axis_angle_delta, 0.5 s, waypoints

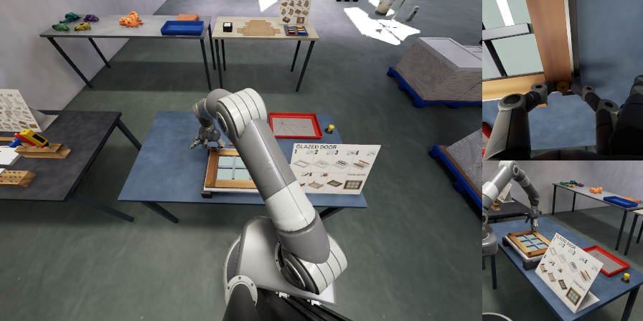R 543 443 922, 0 0 -100, 2 100 0, 31, tips 0 -29 176, 30 125 157, 0 25 178, -30 124 157. Base. Head 11 57. Camera 9 170 1680, 53 10 -84, 19 -98 0

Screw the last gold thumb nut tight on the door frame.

position: 0.0 0.0 -0.1; rotation: 0.00 0.00 1.00 62.1; gripper: 2.1; thumb: 0.0 0.6 0.0; index: 0.0 0.0 0.1; middle: 0.0 -0.5 0.0; ring: 0.0 0.1 -0.1
base: 0.0 0.0 0.0
head: -0.1 0.0
